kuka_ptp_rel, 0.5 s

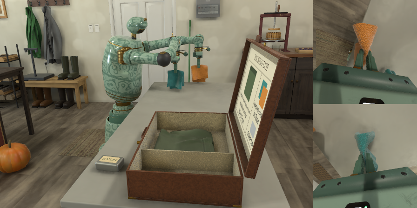R joints 102 30 -74 115 139 -127 -43, 448 -87 147, 0 5 -100, -12 -99 -5, 8. L joints 113 23 -93 71 -118 112 20, 620 133 143, 1 -4 -100, 13 -99 4, 10. Torso joints 208. Base. Camera 592 -2073 546, -14 94 -31, 99 14 -4

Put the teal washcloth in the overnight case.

R: PTP_REL {A1 10.17, A2 -4.01, A3 -4.01, A4 -9.57, A5 5.72, A6 -0.24, A7 8.80}
R: GRIP(4.9)
L: PTP_REL {A1 5.85, A2 2.34, A3 -0.28, A4 2.38, A5 -0.95, A6 7.06, A7 11.18}
L: GRIP(2.8)
